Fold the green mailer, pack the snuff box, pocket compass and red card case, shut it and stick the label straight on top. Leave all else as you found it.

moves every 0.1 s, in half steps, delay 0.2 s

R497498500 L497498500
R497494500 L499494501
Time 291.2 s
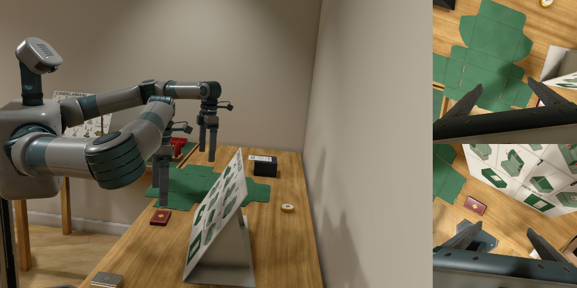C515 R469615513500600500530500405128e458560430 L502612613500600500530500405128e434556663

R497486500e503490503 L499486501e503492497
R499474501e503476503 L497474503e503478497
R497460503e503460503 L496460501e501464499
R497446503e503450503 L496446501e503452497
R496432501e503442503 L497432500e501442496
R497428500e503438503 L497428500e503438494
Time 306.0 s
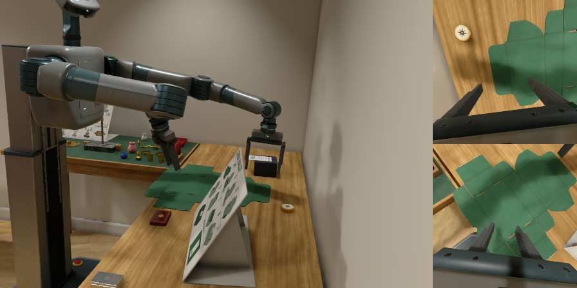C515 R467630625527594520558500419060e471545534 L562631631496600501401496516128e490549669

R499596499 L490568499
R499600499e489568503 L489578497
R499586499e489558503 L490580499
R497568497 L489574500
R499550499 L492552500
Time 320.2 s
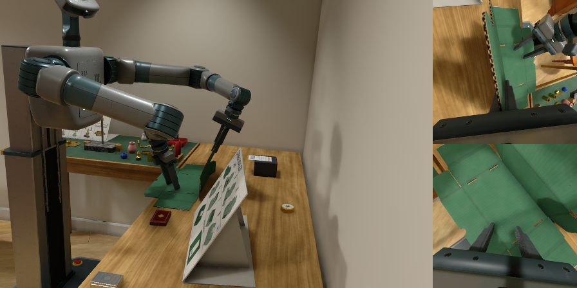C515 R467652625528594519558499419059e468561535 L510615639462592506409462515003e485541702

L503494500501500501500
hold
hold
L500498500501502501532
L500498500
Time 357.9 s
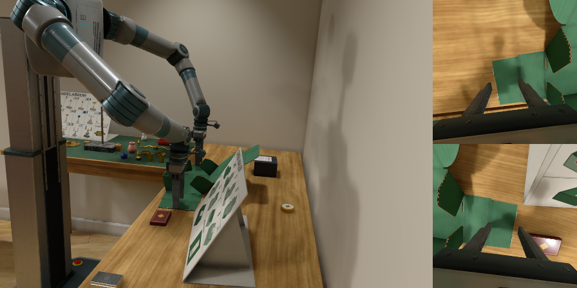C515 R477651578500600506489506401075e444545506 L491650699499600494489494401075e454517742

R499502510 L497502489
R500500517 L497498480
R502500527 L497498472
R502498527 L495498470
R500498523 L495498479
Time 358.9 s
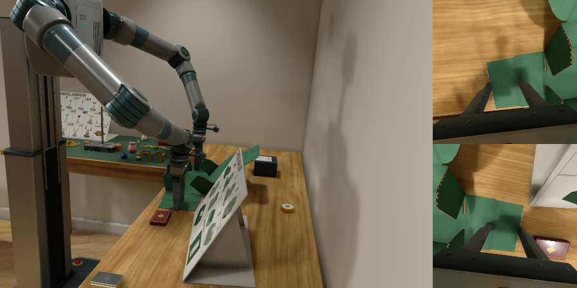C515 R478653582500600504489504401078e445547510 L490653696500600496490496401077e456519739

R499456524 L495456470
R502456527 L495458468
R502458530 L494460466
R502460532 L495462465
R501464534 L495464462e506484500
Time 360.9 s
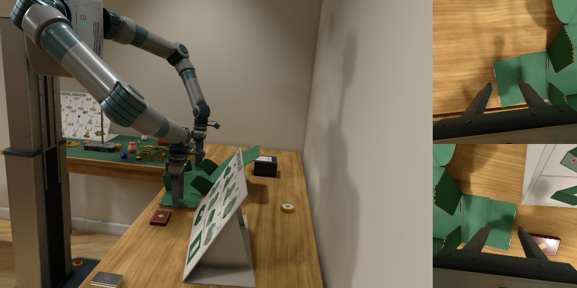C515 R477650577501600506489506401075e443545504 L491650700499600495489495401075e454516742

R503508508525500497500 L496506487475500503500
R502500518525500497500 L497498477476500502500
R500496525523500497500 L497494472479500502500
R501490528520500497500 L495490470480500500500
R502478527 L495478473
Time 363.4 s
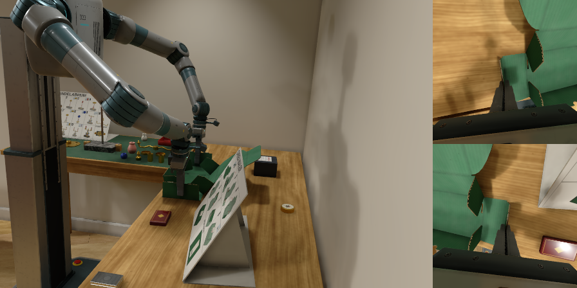C515 R479645589502598519489519402002e444545505 L489645688498598482489482402002e453515743

R500432517e526466505 L497430480
R501432528e527470512 L495430468
R502436544 L493434455
R504442554 L493442444499500501500
R504450562 L492450437
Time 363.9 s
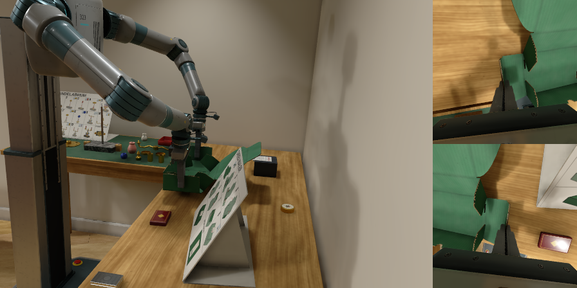C515 R479636591502599516489517402002e447540505 L489636687499599484490484402002e452510746

R506458569 L490460429e528492477
R507470573 L489470425e533494471
R504480562 L490480435
R502488541 L492488456
L495494476
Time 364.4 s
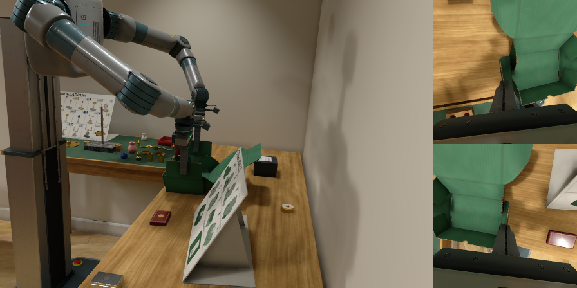C515 R480627602502599516489516402002e453538514 L488627675499599484490483402002e456507743

hold
R496498490 L497498506
R494502469 L499502530
R492510448 L504510551
R492518437 L504518562
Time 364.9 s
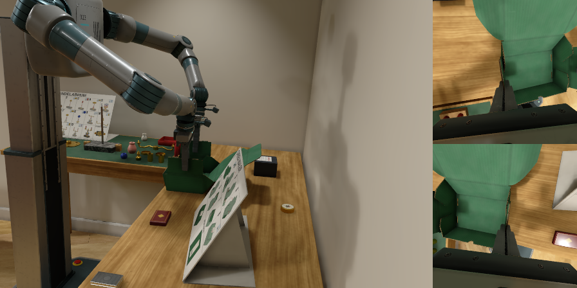C515 R481626607502599517489517402002e454538516 L487626670498599483489483402002e457507742

R490526435e478502451 L504526562
R492534437 L503534561
R493532449 L502532547
R495524468 L501522531
R497510483
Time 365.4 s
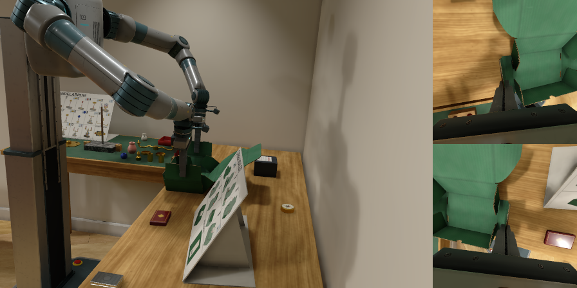C515 R479630595501598518490518402002e449539507 L488631682498598482490482402002e453508746

hold
hold
hold
hold
R499506496499500499500 L499504499
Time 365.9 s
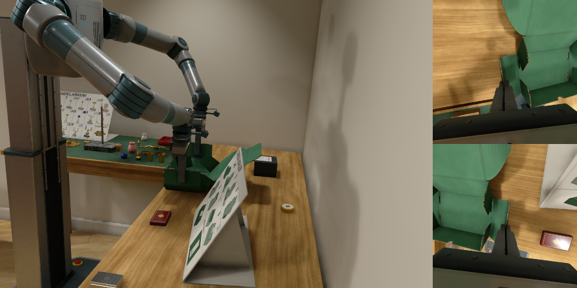C515 R479633593502598518489518402002e448539506 L489633684498598482490482402002e452508746

R499512496 L499510499
R497518497 L499516499
R499518499499500499540 L499516501
R499514499499500499540 L499512501
R499506499499500499540
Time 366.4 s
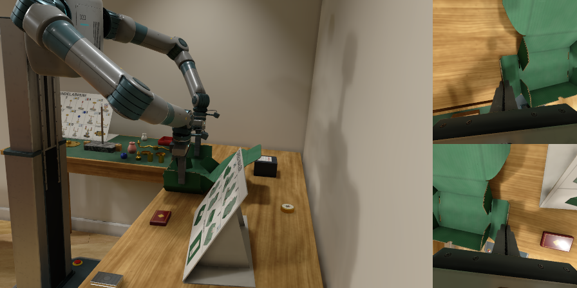C515 R479635593502598518489518402002e448540506 L489635684498598482490482402002e453509746

R499500499500500500526
R499498499500500500500
hold
R497498497
R496498490
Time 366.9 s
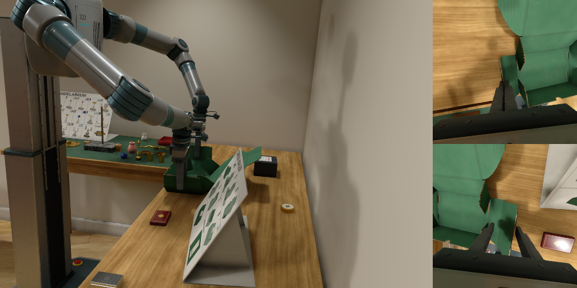C515 R479636593502599517489517402060e447541507 L489636685499599483490483402002e453510745

R495492482
R495458476
R498418476500498500500e511452466
R501396484501488499500e521436470
R504400493500474497500
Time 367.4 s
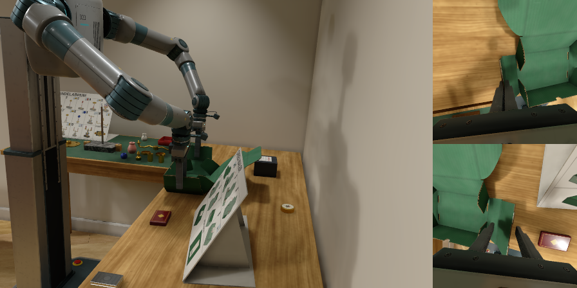C515 R479633590502598517490517402060e447540505 L489636685499598483490483402002e453510745

R509426505500450497500
R514454517500428494500
R519474527501412493500
R522484532500404492500
R523488533500400492500e541466553 L497498497
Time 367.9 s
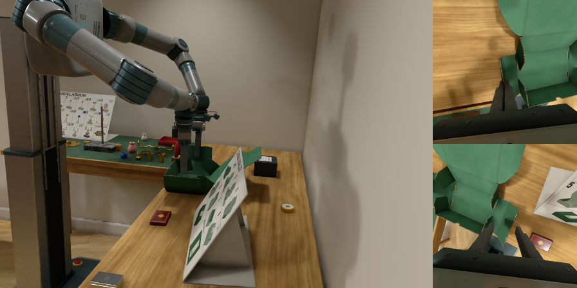C515 R481617591499598518524517405060e453527503 L489636685499598483490483402002e453510745

R523490533500400492500e539468557
R525492532500400492500e535472559
R525492532501400490500e531476560
R523494531501400490500
R522498532501404490540
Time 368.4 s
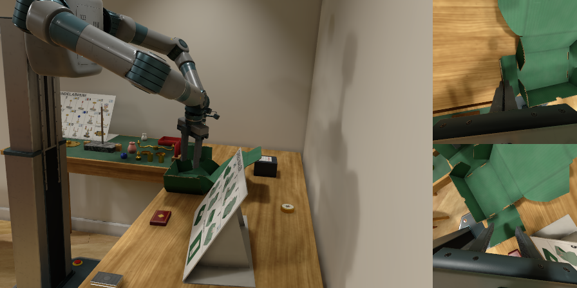C515 R486616598493599515580514442060e460521513 L489636685498598483490483402002e453510745

R519518543501422493540
R517536552501444496540
R511534544500468497535
R505522527
hold
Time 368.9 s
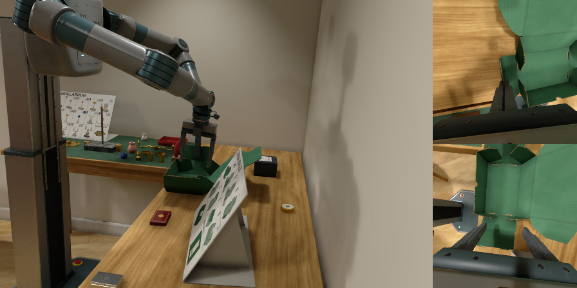C515 R490619606490599512598511487116e463521524 L489636685499599483490483402002e453510745

hold
hold
hold
hold
hold
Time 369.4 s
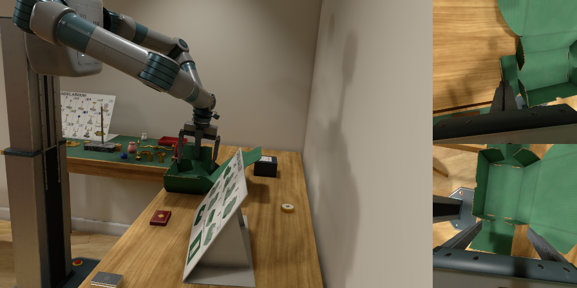C515 R491621608491599511599510490128e464523528 L489636684499599483490483402002e453510745

R500520503
R503544506
R503564508
R504566510e489540537
R503548508
R500526503
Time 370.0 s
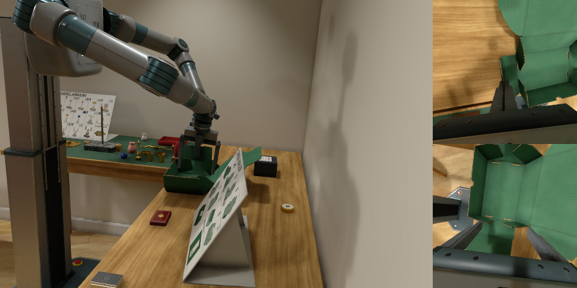C515 R492628609490599511599511490128e463527531 L489636685499598483490483402002e453510745

R489508500500500494500
R477502500500500492500
R468500502500500492500
R465500502500502489500
R466502503500502489500
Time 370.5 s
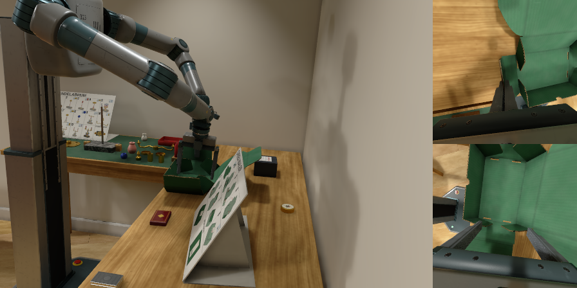C515 R490633610494599511599507490128e462530532 L489636685498598483490483402002e453510745

R469504503500502489494
R473508502500500492500
R476512502500500494490
R482516499
R486520500500500500481
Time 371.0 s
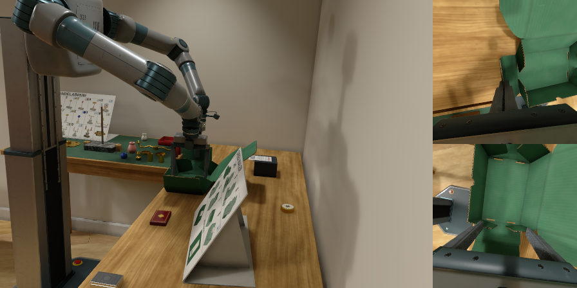C515 R485634611501599511599500489111e461531530 L489636685499598483490483402002e453510745

R487524499
R490522499499500501483e497510511
R489526497e497512511
R491522497e497508509
R491522497501500501484 L499500499500500500540
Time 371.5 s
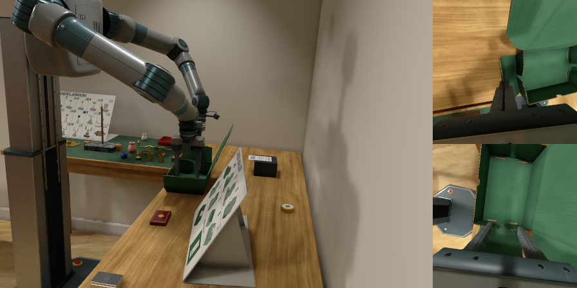C515 R483636611502599510599499489072e461532530 L489636684499598483490483402002e453510745

L499500499500500500540
R497514497 L499498499500500500540
L499498499500500500526
hold
L499498499
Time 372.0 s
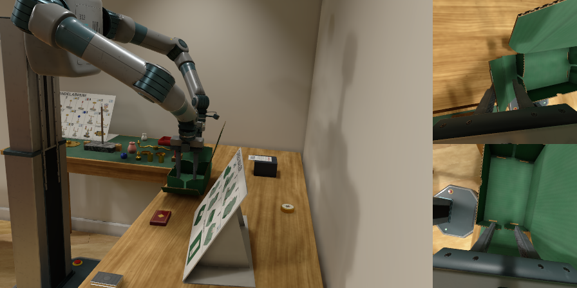C515 R482637611501599511599500490055e460532530 L489636685499598483490483402061e453510745

L500498503
L500498511
L502476518
L500438523e485458524
L505406530500500500510e474442536
L508396544503500500500e463442542
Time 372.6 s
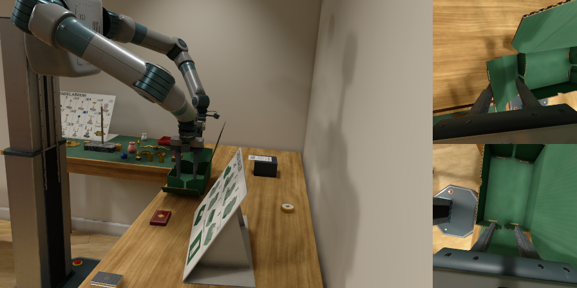C515 R482637611501599511599500490055e460532530 L489633687499598482490482402061e451508747

L514420563e460454539
L523460589504500501500
L532496608504500501500
L536516618506500500500
L530518601
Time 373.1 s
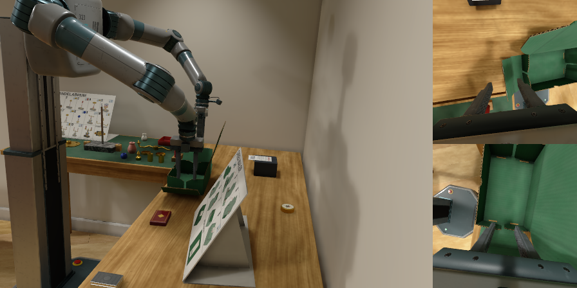C515 R482637611501599511599500490055e460532530 L492620698499599484490484402071e445500753

R497514497 L520510566
L506504531
hold
hold
L500498500
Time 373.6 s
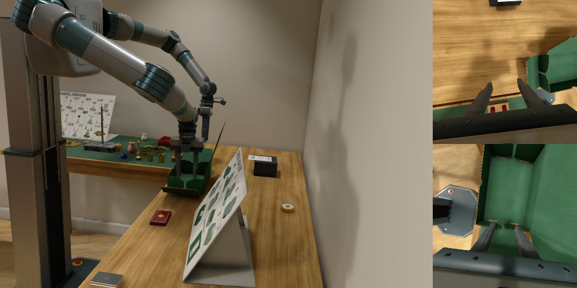C515 R482637611501599511599500490055e460532530 L497623714499599486490486402071e442500756

hold
L497508494
L495526485
L492544473501500501500
L494554466
L493542455e533524471
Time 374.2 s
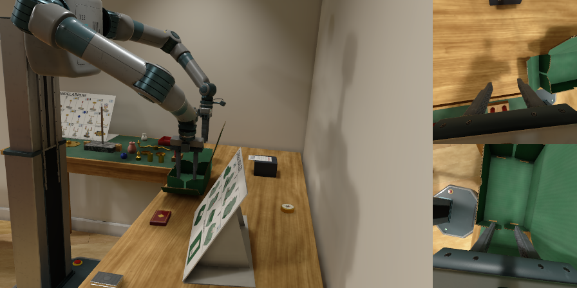C515 R482637611501599511599500490055e460532530 L496625713499599486490486402071e442501755

L492516442e533508474
L490490429e528496480
L491474422
L491468420
L491468420
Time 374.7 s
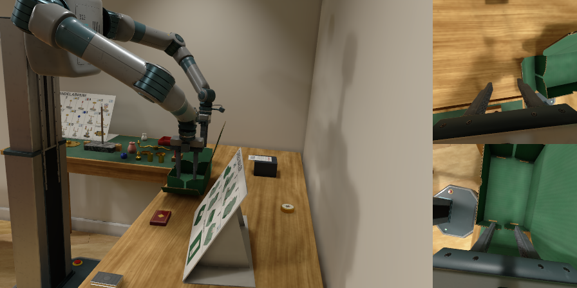C515 R482637611501599511599500490055e460532530 L495630701498599487490487401071e449504750

L491472417
L490480415
L491490414
L490498413e542512460
L490508415e543516455
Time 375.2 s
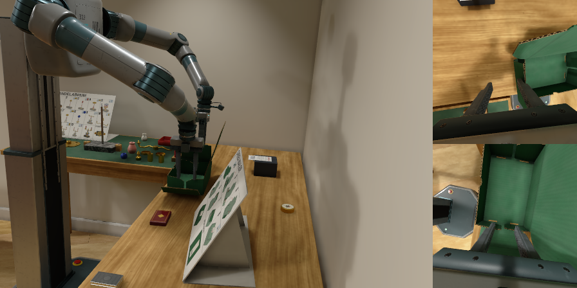C515 R482637611501599511599500490055e460532530 L493625687498599487490487401071e453503747

L490520418e544520451
L492536428
L493554444
L492558459503500500500
L494548472511500500500
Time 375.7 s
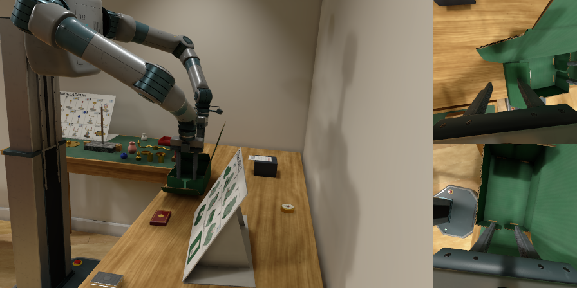C515 R482637611501599511599500490055e460532530 L492628671498599486490486401071e461507739

L494532477518500498486
L497520480524500498500
L497516486523500497484
L498516493
L497520500507500498496
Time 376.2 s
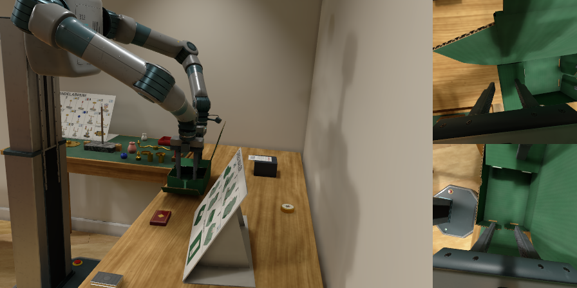C515 R482637611501599511599500490055e460532530 L491637665499600497490497401044e468514727

L499522504
L499524504501500501496
L500522506
L499520504500502500496
L499518504
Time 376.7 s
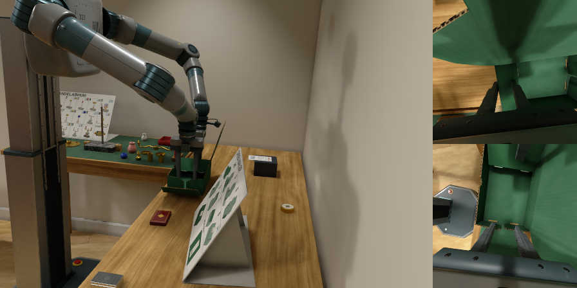C515 R482637611501599511599500490055e460532531 L491640666500600500490500400036e468516725

L500518506501500499496e504506490
L500518506
L500518506500500500495
L500518506500500500500
L499522507501500501496
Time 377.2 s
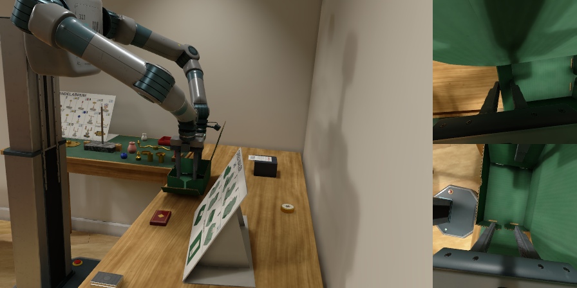C515 R482637611501599511599500490055e460532531 L491644666500600500490500401025e468518724

L500524508
L499524510503500500495
L500520511
L499518510501500499494
L500514511
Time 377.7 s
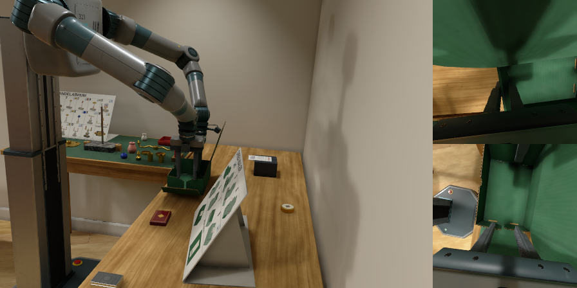C515 R482637611501599511599500489055e460532531 L491648667500600500490500401018e468520723

L499512510500500500493
L499508510501500501486
hold
L499504504
hold
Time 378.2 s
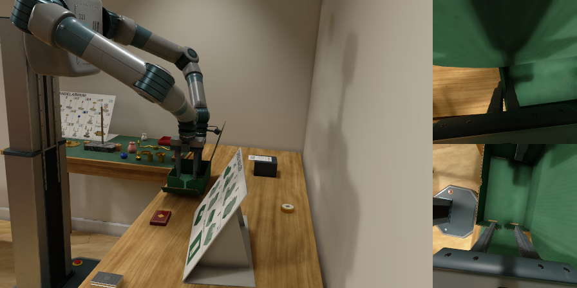C515 R482637611502599511599500489055e460532531 L492649668500600500489500401009e468521723

hold
hold
hold
hold
hold
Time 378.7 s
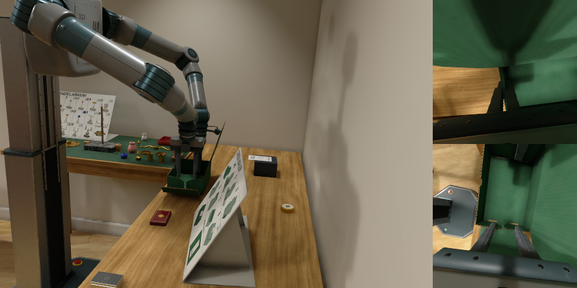C515 R482637611502599511599500489055e460532531 L492649668500600500489500401009e468521723

R497490497
R496464501500502500460
R490436519506506497460 L499504504
R487420546517514491460
R476434580531526485490
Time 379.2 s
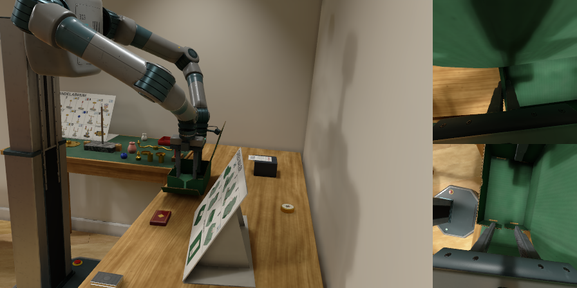C515 R482634612501599511599500489040e461532530 L492649668500600500489500401009e468521723

R470456610545536479500
R463474631555542478500
R460480642560544475500
R460480645562546473500
R462480644562546473486e390654533
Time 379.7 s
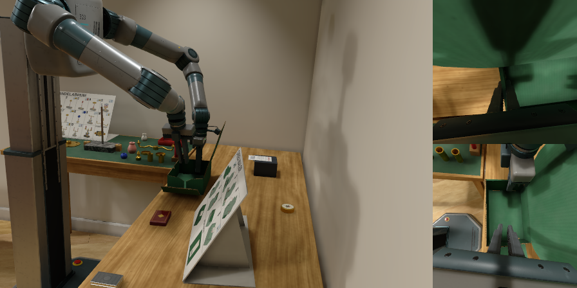C515 R477624633520591536594494465014e455540527 L492649669500600500489500401008e468521723

R469482639562546473500e372658549
R480490633558544475500e363648568
R508518624543532481500e393610591
R532544611525520488500e437562603
R537544577e473526583 L497504500500498500500
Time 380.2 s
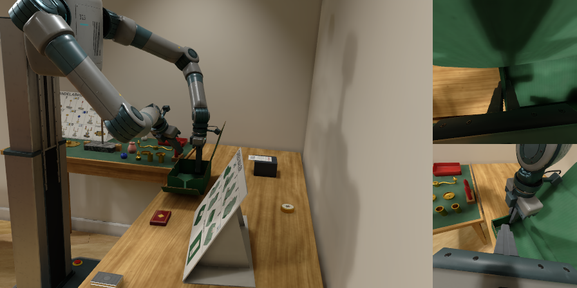C515 R472621658545569556579498439000e437564534 L492649669500600500489500401009e468521723

R525530543
hold
hold
hold
R499500499
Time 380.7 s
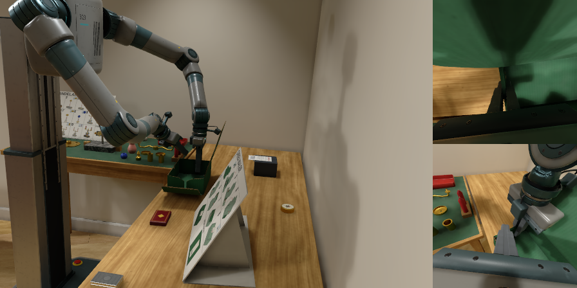C515 R477628670551563559576500435000e429572548 L492649669500600500490500401009e468521723

hold
hold
R499500499
hold
R499500499
R499500499
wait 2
R501510501 L496504499501500501507
R503520503
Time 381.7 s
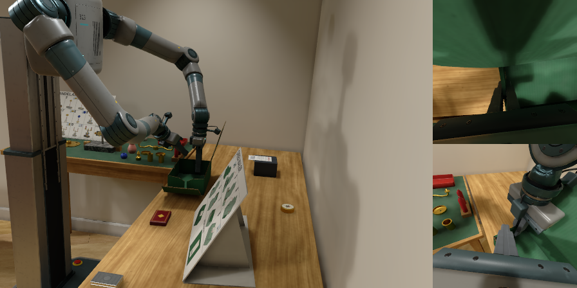C515 R477628670551563558576500435000e429572548 L492649669501600500490500401009e468521723

R501526504
R500526503
R499526501
R499524499
R499532499
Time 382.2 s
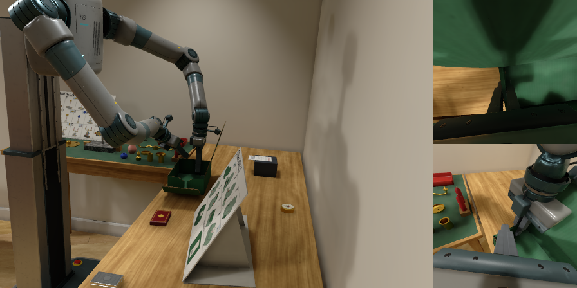C515 R477632671551563558576500435000e428573549 L492649669500600500490500401009e468521723

R499540499499502501500
R499540499
R499540499 L496502499501500501507
hold
hold
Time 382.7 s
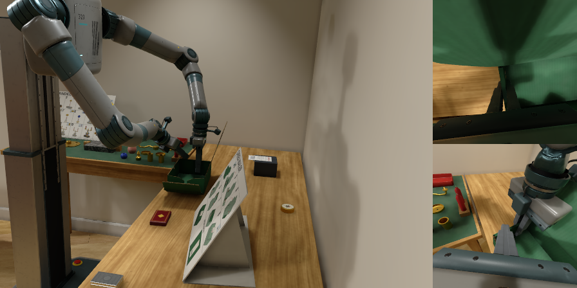C515 R477632671552561560575500434000e425575550 L492649669500600500490500401010e468521723

hold
hold
L497500500
L497500500500500500510
L497500500500500500507
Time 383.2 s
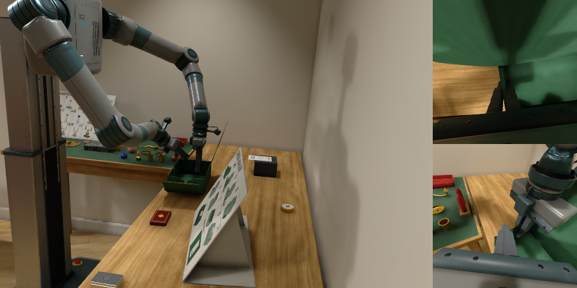C515 R477633673552560561576500435000e425576551 L492649669500600501490501401010e468521723

hold
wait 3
R498530484
R498516484
R498498484e523484494
R498480484
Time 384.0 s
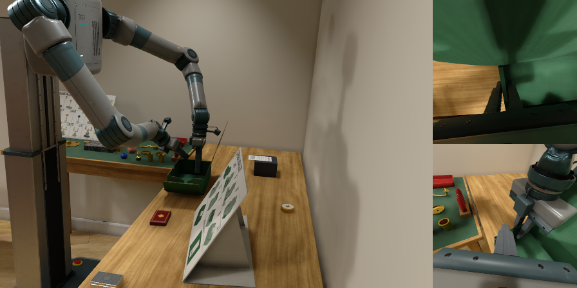C515 R477633673552560561576500435000e424576551 L491650669500600501490501401017e468522723

R498464487
R497462494
hold
hold
hold
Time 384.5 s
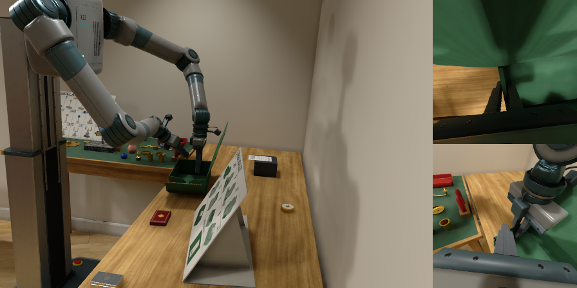C515 R478629671551563558575500434000e428573549 L492650669500600501490501401017e468521723

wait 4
R499498499 L497500500
hold
hold
hold
R474470467
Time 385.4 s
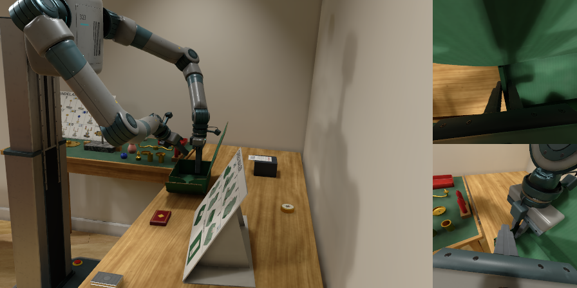C515 R477628671551563558575500434000e429573549 L492650669500600501490501401017e468521723

R453444430499502501540
R453438391496512513540e501492404
R472450368493526527540e507484407
R499470352491538541540e514478416
R518488343488548553500e517472425
R531496338487552557500e520468430
